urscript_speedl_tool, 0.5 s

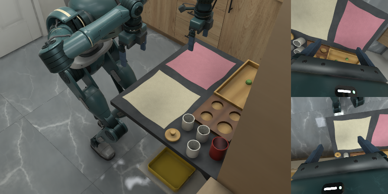R -45 753 902, 0 100 0, 60 0 80, 110. L 222 779 1027, 0 100 0, 60 0 80, 110. Base. Camera 1001, 0 74 67, 100 0 0

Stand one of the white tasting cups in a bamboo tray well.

speedl(in_tool([0.000, 0.000, 0.000, 0.00, 0.00, 0.00]), a=5) # right
rq_move(0) # right
speedl(in_tool([0.000, 0.000, 0.000, 0.00, 0.00, 0.00]), a=5) # left
rq_move(0) # left
set_base([0.119, 0.142, -0.125])
